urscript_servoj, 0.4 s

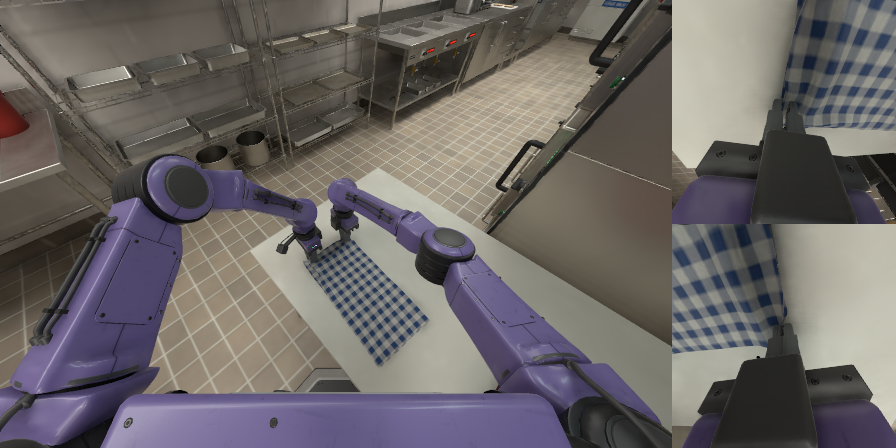R joints 73 -2 90 37 -69 -100 -55, 590 -34 15, -10 -6 -99, 80 59 -11, 3. L joints 110 0 25 81 -15 -47 -9, 507 82 14, -11 -8 -99, -80 -58 13, 9. Torso joints 828. Base. Head 0 52. Camera 123 0 688, 62 0 -79, 0 -100 0
servoj([1.2661, -0.0303, 1.5627, 0.6477, -1.2087, -1.7372, -0.9685]) # right
rq_move(247) # right
servoj([1.9260, 0.0008, 0.4304, 1.4119, -0.2684, -0.8213, -0.1569]) # left
rq_move(230) # left
set_torso([0.828])
set_base([0.000, 0.000, 0.0000])
set_head([-0.0003, 0.9062])

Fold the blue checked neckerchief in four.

servoj([1.2627, -0.0376, 1.5608, 0.6314, -1.2147, -1.7309, -0.9798]) # right
rq_move(243) # right
servoj([1.9253, -0.0020, 0.4291, 1.4172, -0.2709, -0.8135, -0.1555]) # left
rq_move(244) # left
set_base([0.000, 0.000, 0.0004])
